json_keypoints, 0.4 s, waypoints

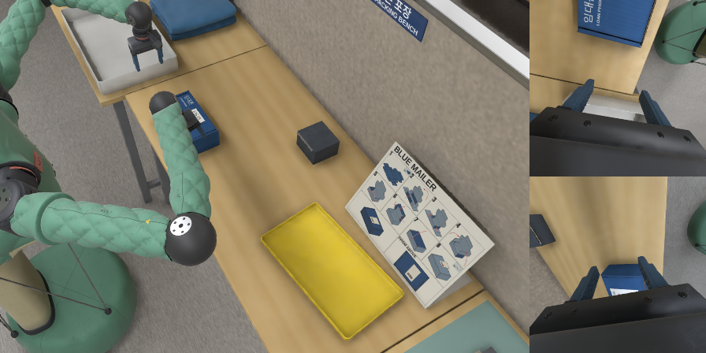R 615 -152 200, 34 1 -94, -94 -4 -34, 70. L 628 272 209, -1 0 -100, -100 -2 1, 80. Base. Camera 285 -1200 1421, 30 53 -79, 87 -49 1
{"right": {"points": [575.1, -153.2, 312.8, 657.4, -150.0, 214.8, 573.1, -153.2, 184.7]}, "left": {"points": [629.9, 271.7, 328.6, 578.0, 270.7, 209.4, 678.4, 273.1, 208.0]}, "base": [0.0, 0.0, 0.000]}

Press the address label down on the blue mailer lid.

{"right": {"points": [573.9, -152.9, 313.1, 656.7, -150.0, 215.4, 572.5, -153.2, 185.0]}, "left": {"points": [629.5, 271.9, 328.7, 577.6, 270.7, 209.4, 677.9, 273.2, 208.0]}, "base": [0.0, 0.1, 0.000]}
